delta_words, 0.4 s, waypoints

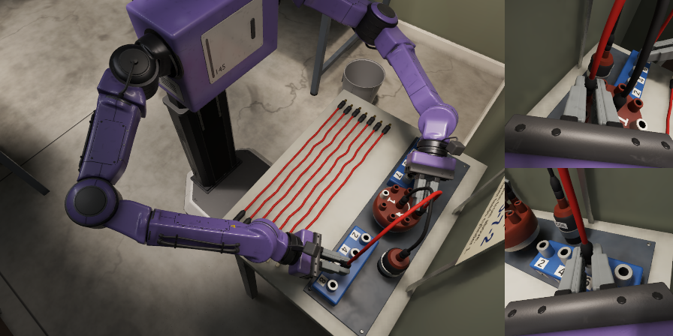R 173 779 194, 89 42 -16, -18 0 -98, 14. L 366 739 319, -24 42 -88, -96 -1 26, 14. Base. Camera 867, -4 86 51, 100 4 0

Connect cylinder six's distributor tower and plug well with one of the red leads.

R up 4 tipaway 0 close 14 L up 3 away 1 tipaway 0 close 14 B500500500
